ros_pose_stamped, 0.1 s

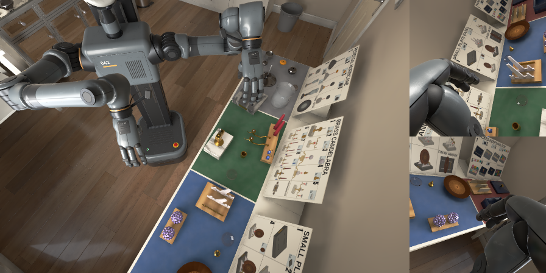R 550 71 370, 0 0 -100, 100 0 0, 96, tips 17 -13 122, 29 106 123, 6 107 125, -18 107 121. L 414 468 445, 0 0 -100, -100 0 0, 96, tips 17 13 122, 29 -106 123, 6 -107 125, -18 -107 121. Base. Camera 861 248 996, -45 7 -89, 17 99 0
right_pose: {position: {x: 0.5496, y: 0.0710, z: 0.3697}, orientation: {x: 0.707, y: 0.707, z: 0.000, w: 0.001}}
right_gripper: {position: 0.0960}
right_thumb: {thumb_x: 0.0168, thumb_y: -0.0127, thumb_z: 0.1219}
right_index: {index_x: 0.0291, index_y: 0.1060, index_z: 0.1235}
right_middle: {middle_x: 0.0056, middle_y: 0.1070, middle_z: 0.1246}
right_ring: {ring_x: -0.0180, ring_y: 0.1068, ring_z: 0.1211}
left_pose: {position: {x: 0.4139, y: 0.4679, z: 0.4451}, orientation: {x: -0.707, y: 0.707, z: -0.002, w: 0.000}}
left_gripper: {position: 0.0960}
left_thumb: {thumb_x: 0.0168, thumb_y: 0.0126, thumb_z: 0.1220}
left_index: {index_x: 0.0291, index_y: -0.1060, index_z: 0.1235}
left_middle: {middle_x: 0.0056, middle_y: -0.1069, middle_z: 0.1246}
left_ring: {ring_x: -0.0180, ring_y: -0.1070, ring_z: 0.1210}
base: {forward: 0.0000, left: 0.0000, turn_left: 0.000}

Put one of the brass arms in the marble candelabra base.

right_pose: {position: {x: 0.5520, y: 0.0698, z: 0.3690}, orientation: {x: 0.707, y: 0.707, z: 0.000, w: 0.000}}
left_pose: {position: {x: 0.4163, y: 0.4668, z: 0.4449}, orientation: {x: -0.707, y: 0.707, z: 0.000, w: 0.000}}
base: {forward: -0.0194, left: -0.0003, turn_left: 0.037}
